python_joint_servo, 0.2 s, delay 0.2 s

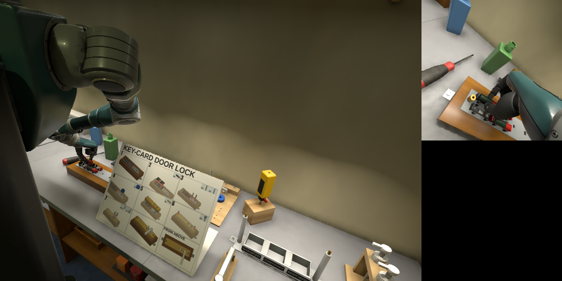R joints 56 -3 -101 63 -152 86 -60, 531 91 73, -1 -2 -100, 79 -62 1, 2, tips 16 35 124, 16 59 125, 7 46 62, -10 43 56, -22 42 51. Torso joints 905. Base. Camera -395 -277 637, 88 -21 -42, -18 -98 11
arm.servo_j([0.985, -0.047, -1.759, 1.097, -2.651, 1.509, -1.056])
arm.gripper.move(0.002)
arm.move_thumb(0.016, 0.035, 0.124)
arm.move_index(0.016, 0.059, 0.125)
arm.move_middle(0.007, 0.046, 0.062)
arm.move_ring(-0.010, 0.043, 0.056)
arm.move_little(-0.022, 0.042, 0.051)
torso.move(0.905)
base.move(0.000, 0.000, 0.000)

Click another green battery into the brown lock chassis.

arm.servo_j([0.977, -0.052, -1.764, 1.083, -2.654, 1.499, -1.053])
arm.gripper.move(0.000)
arm.move_thumb(0.016, 0.045, 0.121)
arm.move_index(0.017, 0.049, 0.122)
